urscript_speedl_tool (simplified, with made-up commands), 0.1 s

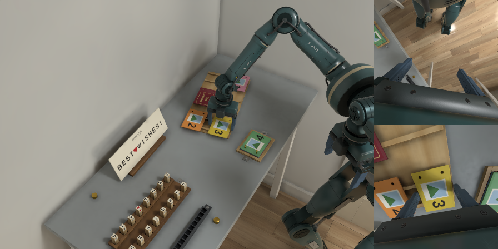R 134 1129 1090, 0 100 0, 94 0 -34, 83. L 411 835 647, 0 100 0, 32 0 -95, 110. Base. Camera 1155, 0 72 69, 100 0 0

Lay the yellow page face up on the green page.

right: speedl(in_tool([0.000, 0.000, 0.000, 0.00, 0.00, 0.00]), a=5)
right: rq_move(83)
left: speedl(in_tool([0.000, 0.000, 0.000, 0.00, 0.00, 0.00]), a=5)
left: rq_move(0)
set_base([0.000, 0.000, 0.00])
